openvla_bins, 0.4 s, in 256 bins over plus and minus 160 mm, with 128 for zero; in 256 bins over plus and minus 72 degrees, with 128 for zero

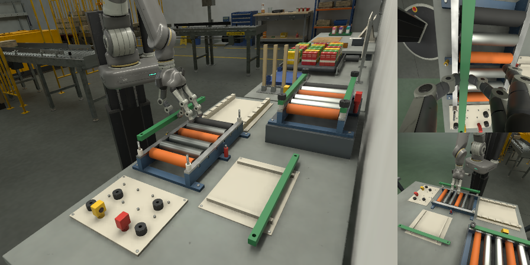R -92 -79 1023, 14 90 42, 83 12 -54, 13, tips 0 -18 175, 30 94 177, 0 18 177, -30 95 176. Base. Camera 538, -8 -89 -45

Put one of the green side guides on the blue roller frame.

115 131 139 127 128 127 1 128 128 128 128 128 128 128 128 128 128 128 128 128 128 128
